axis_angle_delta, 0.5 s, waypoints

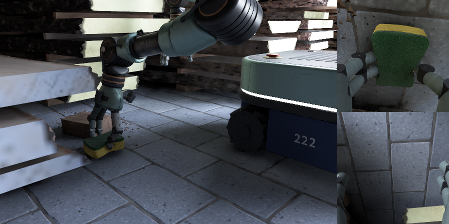R 621 7 194, 0 0 -100, 0 100 0, 126, tips 0 -75 146, 12 74 147, -12 74 147. L 421 478 41, 10 21 -97, -99 -3 -11, 44, tips 0 34 146, 12 -27 147, -12 -27 147. Camera -249 843 339, 71 -64 -29, -67 -74 0

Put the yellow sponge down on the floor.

right position: 0.0 0.0 0.0; rotation: 0.72 -0.68 0.17 0.1
left position: 0.0 0.0 -1.1; rotation: 0.69 -0.63 -0.36 0.1; gripper: 8.6; thumb: 0.0 1.9 -0.1; index: 0.0 -2.5 -0.1; middle: 0.0 -2.6 0.0
